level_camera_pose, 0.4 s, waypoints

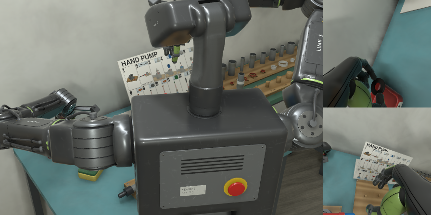R 28 477 1052, -10 99 -8, -22 5 97, 42, tips 15 18 124, 24 75 126, 7 75 125, -10 40 66, -21 40 59. L -345 855 1187, -20 98 -6, 6 -5 -100, 19, tips 17 -23 107, 17 -69 108, 6 -44 64, -10 -42 56, -22 -42 51. Base. Camera 902, 0 53 85, 100 0 0
R507619513490599492478505597042t500500500i500500500m500500500r500500500l500500500 L414714547480598494506495400019t500500500i500500500m500500500r500500500l500500500 B500500500

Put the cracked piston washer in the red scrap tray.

R507619513490599492478505597043 L406713540463593494486488402004t500495498i501507497
